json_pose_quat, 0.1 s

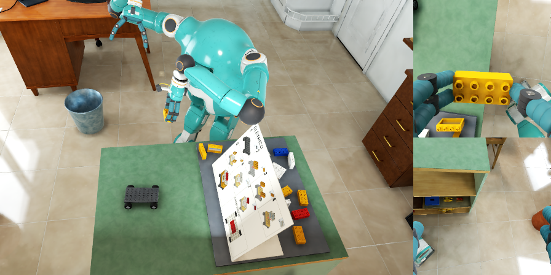R 306 -260 1193, 57 29 -77, 68 -69 25, 126, tips 0 -75 146, 12 74 147, -12 74 147. L 410 82 1057, 28 -12 -95, -60 -79 -8, 57, tips 0 38 145, 12 -37 146, -12 -37 146. Base. Camera 1054 741 1964, -54 -38 -75, -64 76 8
{"right": {"position": [0.306, -0.260, 1.193], "rotation": [0.013, -0.853, -0.395, -0.341], "gripper": 0.126, "thumb": [0.000, -0.075, 0.146], "index": [0.012, 0.074, 0.147], "middle": [-0.012, 0.074, 0.147]}, "left": {"position": [0.410, 0.082, 1.057], "rotation": [0.010, 0.935, -0.320, 0.152], "gripper": 0.057, "thumb": [0.000, 0.038, 0.145], "index": [0.012, -0.037, 0.146], "middle": [-0.012, -0.037, 0.146]}, "base": [0.000, 0.000, 0.000]}

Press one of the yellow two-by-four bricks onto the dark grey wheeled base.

{"right": {"rotation": [0.013, -0.853, -0.395, -0.340]}, "left": {"rotation": [0.010, 0.935, -0.320, 0.153], "gripper": 0.042, "thumb": [0.000, 0.008, 0.137], "index": [0.012, -0.012, 0.141], "middle": [-0.012, -0.013, 0.141]}, "base": [0.013, 0.004, -0.092]}
